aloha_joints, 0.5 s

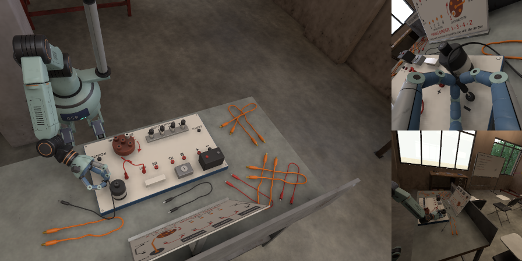R joints 9 26 106 109 51 11, 623 82 77, 68 63 -38, 7 -57 -82, 8, tips 0 -11 131, 13 7 133, -10 3 131. Torso joints 128. Base. Camera 1153 115 1047, -52 32 -79, 40 91 10
[0.159, 0.450, 1.850, 1.895, 0.893, 0.188, 0.06, 0.000, -0.011, 0.131, 0.013, 0.007, 0.133, -0.010, 0.003, 0.131, 0.128, 0.000, 0.000, 0.000]

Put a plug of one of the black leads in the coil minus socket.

[0.160, 0.450, 1.858, 1.908, 0.896, 0.162, 0.00, 0.000, -0.008, 0.129, 0.004, 0.000, 0.126, -0.003, 0.004, 0.127, 0.128, 0.000, 0.000, 0.000]
